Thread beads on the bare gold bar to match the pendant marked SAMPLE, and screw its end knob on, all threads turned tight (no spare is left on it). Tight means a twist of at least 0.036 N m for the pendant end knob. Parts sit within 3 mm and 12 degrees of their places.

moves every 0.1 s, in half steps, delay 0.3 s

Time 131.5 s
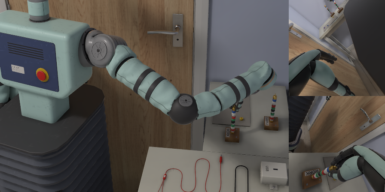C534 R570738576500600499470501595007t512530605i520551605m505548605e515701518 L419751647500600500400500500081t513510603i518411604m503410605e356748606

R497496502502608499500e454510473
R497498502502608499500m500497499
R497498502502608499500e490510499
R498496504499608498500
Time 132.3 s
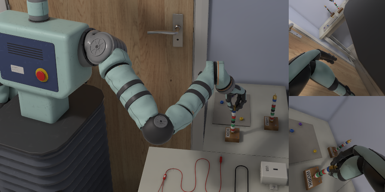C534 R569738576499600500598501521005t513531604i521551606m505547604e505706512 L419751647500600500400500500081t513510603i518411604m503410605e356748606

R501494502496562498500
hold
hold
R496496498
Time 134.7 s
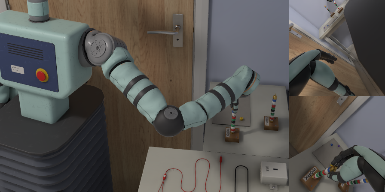C534 R569738576500600500497500600016t512525605i520554606m506553606e510701514 L419751647500600500400500500081t513510603i518411604m503410605e356748606

R500494500498440501500t500506500i500494500m500494500
Ri500494500m500494500
R496494498500504500500i500495500m500494500e498508501
R496494498500518500500t500502499i500497499m500498499
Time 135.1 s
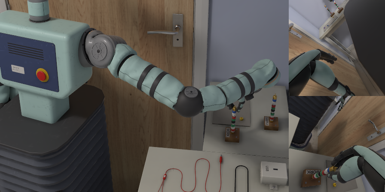C534 R570738576500600500428500569011t512528605i520551606m506550606e526693527 L419751647500600500400500500081t513510603i518411604m503410605e356748606

R495498499500554500500t501507498i499496498m499498498
R496498500500590500500t502512496i499495497m499497497
R496496498500606500500t502514496i498493498m499495498
R496496498500610500500e431530445
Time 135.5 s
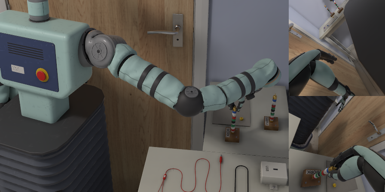C534 R570738576500600500443500582008t512528605i521549606m506547605e522696524 L419751647500600500400500500081t513510603i518411604m503410605e356748606

R497496499502608499500
R497496499501608497500t503511496i498491497e442512460
R497496502501610497500
R497496502502608499500e475502485
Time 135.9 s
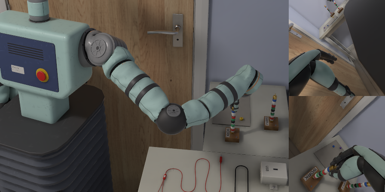C534 R569738576499600499511501599005t511531604i520550606m505546605e512700514 L419751647500600500400500499081t513510603i518411604m503410605e356748606

R497496502502608499500
R498496504501608497500
R498496504501608497500e534512531
R499496503499610498500
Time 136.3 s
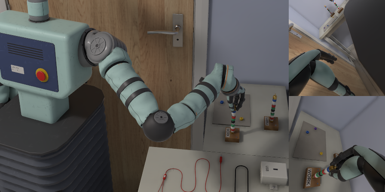C534 R569738576499600499581502559005t512531604i520549606m505546605e502701508 L419751647500600500400500500081t513510603i518411604m503410605e356748606

R499496503500610500500
R499496503499602498500
R500494500496562498500
R500494500497522499500
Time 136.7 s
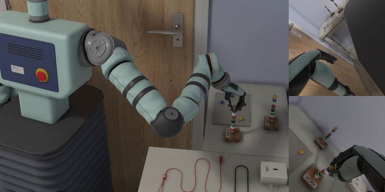C534 R569738576499600502595501470004t512531604i520549606m505546605e513702516 L419751647500600500400500500081t513510603i518411604m503410605e356749606

hold
hold
R497496499499498498500t502508498i499493498m500498499
R497496499499494498500t501503499i500498499m500499499
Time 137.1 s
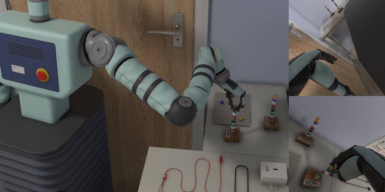C534 R569738576500600501583500444004t512531604i520549606m505546605e519699521 L419751647500600500400500500081t513510603i518411604m503410605e356749606

R497496499498490501500t500499500i500501500m500501500
R497496499498482501500t500499500i499502500m500501500
R496498500501448502500t500498500i499502500m500502500
R497496499501410502500t500498500i499502500m500503500
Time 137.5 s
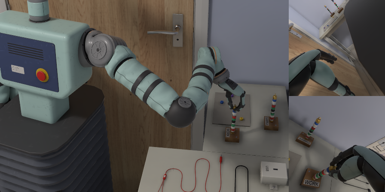C534 R569738576501600500585500447006t512530604i521550606m505546605e518699521 L419751647500600500400500500081t513510603i518411604m503410605e356749606

R498494497502394499500t500496500i500505500m500506500
R498496497501392497500t501497500i500503499
R499496498501390497500i500501499m500504500
R499496498502390499500
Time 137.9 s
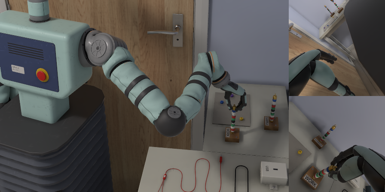C534 R569738576498600500600502503013t511527605i520554606m505550605e507703512 L419751647500600500400500500081t513510603i518411604m503410605e356749606

R501496497503392501500i500499500m501501500e501486495
R502496499503394501500
R501496502503392501500e540498528
R499496503503390501500
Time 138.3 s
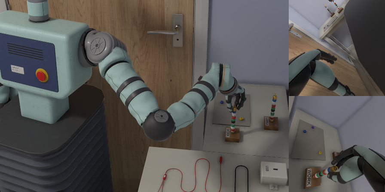C534 R569738576500600499564501577017t512525605i520554605m505554605e503700508 L419751647500600500400500500081t513510603i518411604m503410605e356748606

R499496503501390502500
R499494503500392500500
R499494503500392500500
R498494501500398500500t500503500i500497500m500497500
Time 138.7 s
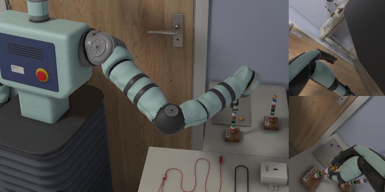C534 R569738576500600500486500599016t512525605i520554605m506554605e514698515 L419751647500600500400500500081t513510603i518411604m503410605e356748606

R500494500498440501500t500505500i500495500m500495500
R498494501498484501500t500505500i500494500
R497494499500504500500t500505500i500494500m500495500
R496496498500518500500t501500500i500499500m500495500
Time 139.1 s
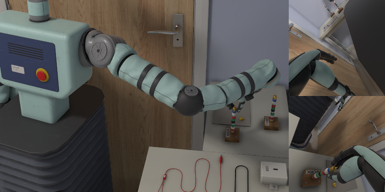C534 R570738576501600501429500571014t512526605i520552606m506552605e525693525 L419751647500600500400500500081t513510603i518411604m503410605e356748606

R496496498500554500500t500502499i499498499m500499500e469522467
R497498499500590500500t501507498i499496499m499499499
R496496498500606500500t501512496i499494498m499498498
R496496498500608500500t502514496i499493498m499496498e430528444
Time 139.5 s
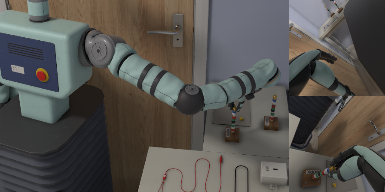C534 R570738576500600500443500582009t512527605i520549606m506548606e523694523 L419751647500600500400500500081t513510603i518411604m503410605e356748606

R497496499502608499500t502512496i498492497
R496496500502608499500m500495498
R497496502501608497500e457494467
R497496502501608497500
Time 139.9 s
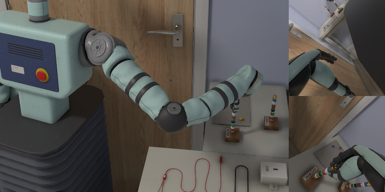C534 R570738576499600499511501599005t512530604i521549606m505548605e512698514 L419751647500600500400500499081t513510603i518411604m503410605e356748606

R497496502502608499500e495506499
R498498504502608499500
R498498504500610500500
R499496503499610498500
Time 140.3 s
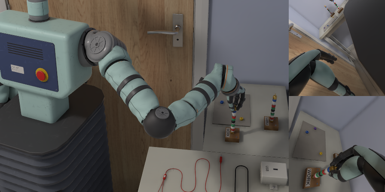C534 R569738576499600500586501550005t512530604i520548606m505547605e503698507 L419751647500600500400500500081t513510603i518411604m503410605e356748606

R499496503497610499500
R498496501497600499500
R500494500496562498500
hold
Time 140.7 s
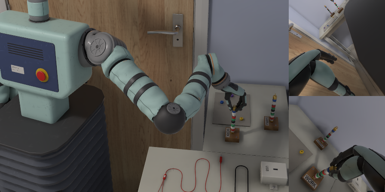C534 R569738576499600501598501479005t512530604i520548606m505547605e510698512 L419751647500600500400500500081t513510603i518411604m503410605e356748606

R497494499498504501500
hold
hold
hold
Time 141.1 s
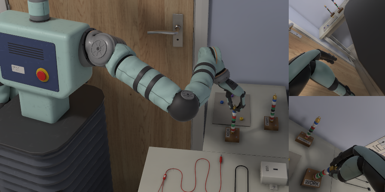C534 R569738576500600500583500444005t512530604i520548606m505547605e521693520 L419751647500600500400500500081t513510603i518411604m503410605e356748606

R497496499500498500500t502508498i499494498m500497499
R497496499500494500500t501503499i500498499m500499499
R497496499500490500500t500499500i500501500m500501500
R497496499500482500500t500499500i499501500m500502500
R497498499500448500500t500498500i499502500m500502500
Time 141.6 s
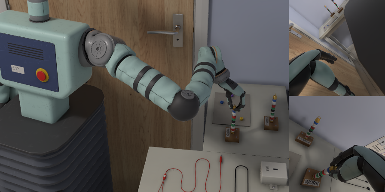C534 R569738576500600500584500445006t512530604i521548606m505547605e520694520 L419751647500600500400500500081t513510603i518411604m503410605e356748606

R497498499500410500500t500498500i500502500m500502500
R496496498502394499500t500496500i500504500m500504500
R498494497501392497500t500498500i500503500m500503500
R499496498501392497500m500503500
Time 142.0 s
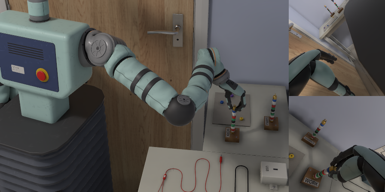C534 R569738576499600500593501464010t512528605i520551606m505549605e516697517 L419751647500600500400500500081t513510603i518411604m503410605e356748606

R501496497502392499500t501500500e478484478
R501496497503392501500
R502496499503392501500e519498512
R501496502502392499500
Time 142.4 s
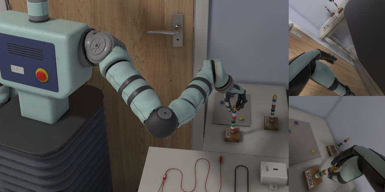C534 R569738576499600499590501544016t511525605i520554606m505553605e504698507 L419751647500600500400500500081t513510603i518411604m503410605e356748606

R499496503503390501500
R499496503501390502500
R499494503500392500500i500500499
R499494503500392500500
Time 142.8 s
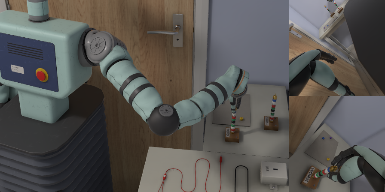C534 R569738576501600499518501598016t512525605i520554606m505554605e510696512 L419751647500600500400500500081t513510603i518411604m503410605e356748606

R498494501498398501500t500503500i500496500m500498500
R500494500498440501500t500505500m500495500
Rt500505500i500495500
R497494499500504500500t500505500i500494500m500495500
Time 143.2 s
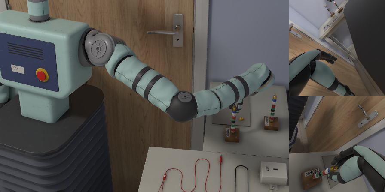C534 R570738576501600501448500585016t512525605i520554605m505554605e522693521 L419751647500600500400500500081t513510603i518411604m503410605e356748606

R496494498500518500500t501500500i500499500m500495500
R495496499498554501500m500495500e469524467
R496498500500590500500t501506498i499496498m500500499
R497498499500604500500t501511497i499493498m500500499
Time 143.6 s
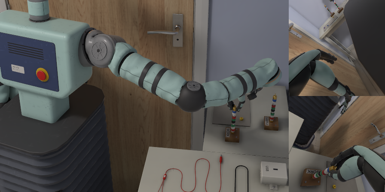C534 R570738576500600501430500571008t512528605i521550606m505549605e525690525 L419751647500600500400500500081t513510603i518411604m503410605e356748606

R496496498500608500500t501514495i498492497m500499498
R496496498502610499500t502512496m500497498
R497496499501608497500i498491497e446494455
R497496502501608497500
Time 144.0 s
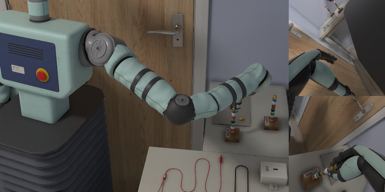C534 R570738576499600499490501599006t512530604i521549606m505547605e512695513 L419751647500600500400500499081t513510603i518411604m503410605e356748606

R497496502502608499500e477492481
R495498503502606499500
R498498504501608497500
R500496504499608498500
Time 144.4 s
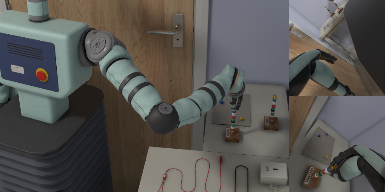C534 R569738576499600499567501574004t511531604i521549606m505546604e504693506 L419751647500600500400500500081t513510603i518411604m503410605e356748606

R499496503499608498500t504510497
R499496503499610498500
R499496503497602499500
R500494500496562500500
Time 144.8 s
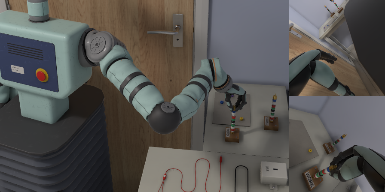C534 R569738576499600501600501501004t511531604i521549606m505546604e511694511 L419751647500600500400500500081t513510603i518411604m503410605e356749606

R500494500497520499500
Rt505511497m500499500
R496494498
Rt504508498i498493498
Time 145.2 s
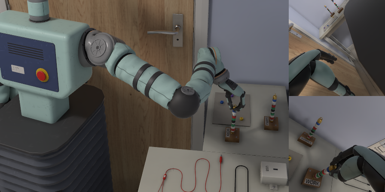C534 R569738576500600501583500445004t511531604i521549606m505546604e522689520 L419751647500600500400500500081t513510603i518411604m503410605e356749606

Rt501503499i499497499
R498496501500496500500t499499500i500500499m500500499
R498496501500492500500t499499500i500501500m500502500
R497496499500482500500t500498500i500502500m500503500
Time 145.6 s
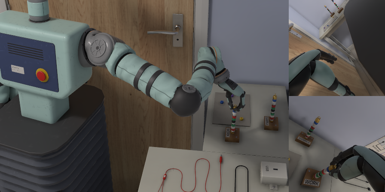C534 R569738576500600500583500445004t512531604i521550606m505546604e522688520 L419751647500600500400500500081t513510603i518411604m503410605e356748606

R496498498500448500500t500498500i500502500m500503500
R496498498500412500500t500496500i500503500m500504500
R498496497500396500500i500503500
R498496497501394497500t501498500i499502500m500503501
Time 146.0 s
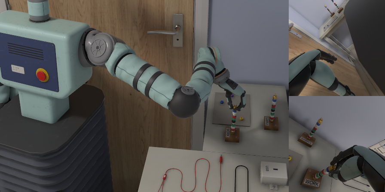C534 R569738577500600500587500451008t511529605i521552606m505548604e520690518 L419751647500600500400500500081t513510603i518411604m503410605e356748606

R499496498501394497500i499500499m500502501
R499496498502394499500t502499500m500502501
R500496500503396501500e495486491
R502494499502404499500t501504500i500497500m500498500
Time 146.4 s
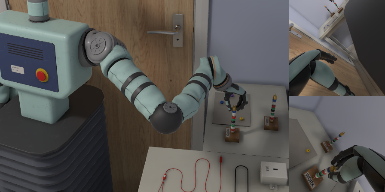C534 R569738576499600499595501532015t511525605i521555606m505552604e505694507 L419751647500600500400500500081t513510603i518411604m503410605e356749606

R501494502502440499500t500505500i500496500m500495500
R499496503503482501500t500505500i500496500
R498496501503506501500t500505500i500495500m500495500
R497496499500520500500t500500499i500495500m500501500
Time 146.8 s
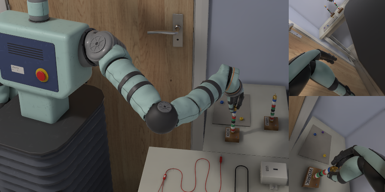C534 R569738576500600499549500587013t513527605i520553605m505552605e506692507 L419751647500600500400500500081t513510603i518411604m503410605e356748606

R497498499498552501500t500503499i499499500m500499499e489492490
R497498502500586500500t501508497i499499499m500497498
R497498502500602500500t502513496i499497498m500494498
R497498502500606500500i499496498
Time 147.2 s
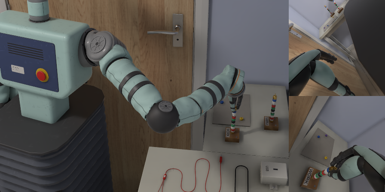C534 R569738576500600500557500582009t513528605i521549606m505550606e505691506 L419751647500600500400500500081t513510603i518411604m503410605e356748606

R499498503499606498500i499495498e540510532
R499496503499606498500t501509497
R499496503499606498500
R499496503497600499500
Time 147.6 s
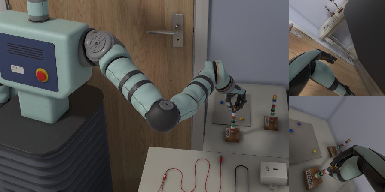C534 R569738576499600500598501519006t513531604i520550605m505549605e509692509 L419751647500600500400500500081t513510603i518411604m503410605e356748606

R501494502497562499500
R500494500497520499500
hold
hold
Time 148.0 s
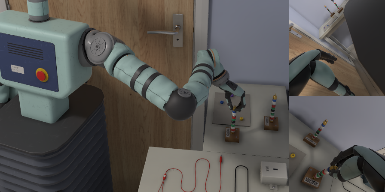C534 R569738576500600501585500448006t512531604i520550605m505548605e522687519 L419751647500600500400500500081t513510603i518411604m503410605e356748606

hold
hold
R498496501500498500500t501507498i499496499m500496498
R497496499500496500500t500502499i500499499m500499499
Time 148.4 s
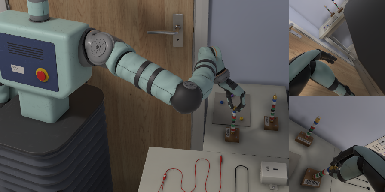C534 R569738576500600500583500444006t512531604i520550605m505549605e522686520 L419751647500600500400500500081t513510603i518411604m503410605e356748606

R497496499500492500500t500499500i500501500m500501500
R497496499500482500500t500499500i500501500m500501500
R497496499500448500500t500498500i500502500m500502500
R497496499500416500500t500498500i500502500m500502500
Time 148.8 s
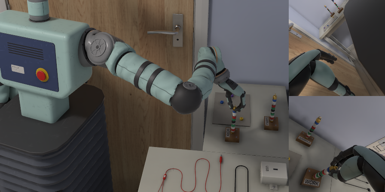C534 R569738576500600500584500446007t512530604i520550605m506549605e522686520 L419751647500600500400500500081t513510603i518411604m503410605e356748606

R496496498502402499500t500497500i500503500m500503500e432526447
R498496497502398499500t500498500i500501500
R498496497501396497500m500502500
R499496498502404499500t500499500
